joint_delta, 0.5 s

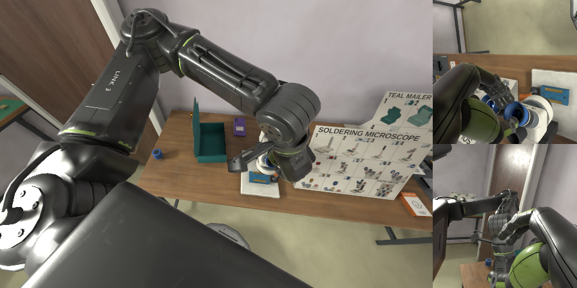R joints 57 63 -11 120 148 -74 0, 254 -166 548, -35 61 -71, 29 79 54, 46, tips 15 16 124, 24 77 126, 7 77 125, -10 40 66, -21 39 59. L joints 107 18 -92 126 84 -70 -12, 337 -26 314, 55 22 -81, 30 85 44, 19, tips 15 -30 124, 24 -64 125, 7 -64 125, -9 -40 65, -21 -39 59. Torso joints 462. Base. Head 26 53. Camera 89 31 662, 53 27 -80, 44 -90 0

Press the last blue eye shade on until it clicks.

R500500499500500500500501t500500500i500501500m500501500r500500500l500500500 L489505490496486506492501t500501500i500500500m500500500r500500500l500500500 B500500500 E499500
